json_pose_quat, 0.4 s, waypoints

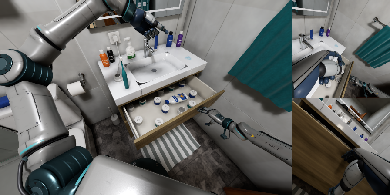R 545 -283 684, 30 30 -91, 65 63 42, 93, tips 15 -8 122, 22 102 120, 4 103 123, -13 103 120, -28 100 99. L 576 79 1163, -25 -83 -50, -95 10 31, 0, tips 33 -78 95, 29 -111 115, 5 -29 74, -8 -26 68, -19 -28 64. Camera 123 20 1321, 60 17 -79, 27 -96 0
{"right": {"position": [0.545, -0.283, 0.684], "rotation": [0.080, 0.377, 0.900, 0.202], "gripper": 0.093, "thumb": [0.015, -0.008, 0.122], "index": [0.022, 0.102, 0.120], "middle": [0.004, 0.103, 0.123], "ring": [-0.013, 0.103, 0.120], "little": [-0.028, 0.100, 0.099]}, "left": {"position": [0.576, 0.079, 1.163], "rotation": [0.448, 0.634, -0.591, 0.219], "gripper": 0.000, "thumb": [0.033, -0.078, 0.095], "index": [0.029, -0.111, 0.115], "middle": [0.005, -0.029, 0.074], "ring": [-0.008, -0.026, 0.068], "little": [-0.019, -0.028, 0.064]}}

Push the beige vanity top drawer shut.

{"right": {"position": [0.601, -0.228, 0.682], "rotation": [0.087, 0.384, 0.901, 0.185], "index": [0.021, 0.103, 0.119], "middle": [0.004, 0.104, 0.123], "ring": [-0.013, 0.105, 0.119], "little": [-0.028, 0.100, 0.100]}, "left": {"rotation": [0.449, 0.633, -0.592, 0.217], "index": [0.028, -0.110, 0.115], "middle": [0.005, -0.029, 0.075], "little": [-0.018, -0.029, 0.064]}}
